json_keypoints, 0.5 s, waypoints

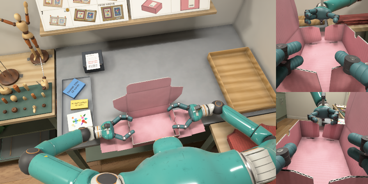R 355 -104 882, -1 100 -7, 99 2 15, 75, tips 0 -46 146, 12 45 147, -12 46 147. L 356 108 867, 1 -100 -6, -99 0 -13, 47, tips 0 27 144, 12 -37 146, -12 -35 146. Base. Camera -94 170 1944, 51 -11 -85, -20 -98 1
{"right": {"points": [356.9, -224.2, 890.3, 308.6, -105.5, 874.9, 402.2, -103.4, 889.3], "thumb": [0.0, -46.4, 145.6], "index": [11.5, 45.0, 147.0], "middle": [-11.5, 45.8, 146.7]}, "left": {"points": [354.9, 227.9, 874.5, 323.1, 108.1, 862.4, 389.2, 108.3, 871.1], "thumb": [0.0, 27.5, 144.1], "index": [11.5, -37.2, 146.4], "middle": [-11.5, -35.3, 146.3]}, "base": [0.0, 0.0, 0.000]}

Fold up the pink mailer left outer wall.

{"right": {"points": [357.8, -225.4, 880.8, 308.8, -106.8, 866.4, 403.5, -104.6, 878.8], "thumb": [0.0, -46.4, 146.2], "index": [11.5, 45.4, 147.0], "middle": [-11.5, 46.2, 146.7]}, "left": {"points": [351.6, 229.7, 866.7, 313.0, 109.9, 852.8, 392.9, 110.1, 863.2], "thumb": [0.0, 39.6, 145.2], "index": [11.5, -38.1, 146.4], "middle": [-11.5, -37.6, 146.6]}}
